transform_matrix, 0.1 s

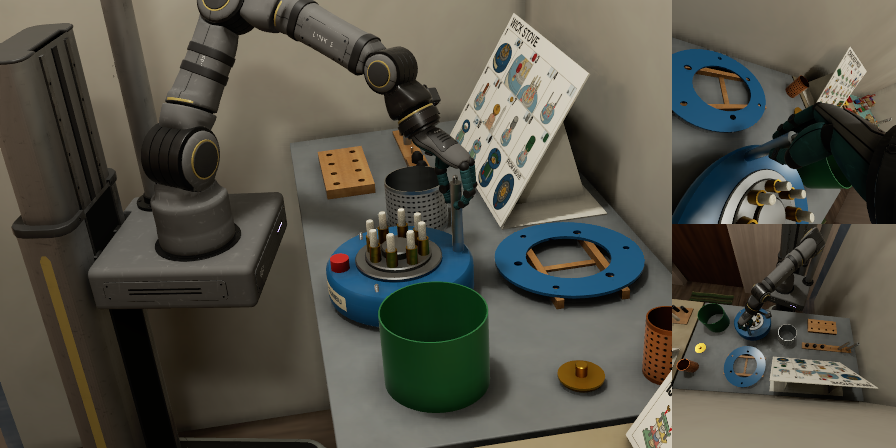R 505 -73 149, -1 2 -100, 77 -64 -2, 10, tips 12 28 104, 20 51 106, 5 50 105. Base. Camera 541 -1245 734, -17 87 -46, 99 13 -10
matrix: 0.643 0.766 -0.007 0.505 0.766 -0.643 0.016 -0.073 0.007 -0.016 -1.000 0.149; gripper: 0.010; thumb: 0.012 0.028 0.104; index: 0.020 0.051 0.106; middle: 0.005 0.050 0.105
base: 0.000 0.000 0.000

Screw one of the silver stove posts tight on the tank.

matrix: 0.962 0.275 0.001 0.507 0.275 -0.962 -0.002 -0.073 0.001 0.002 -1.000 0.151; gripper: 0.000; thumb: 0.015 0.047 0.097; index: 0.018 0.040 0.102; middle: 0.005 0.044 0.102
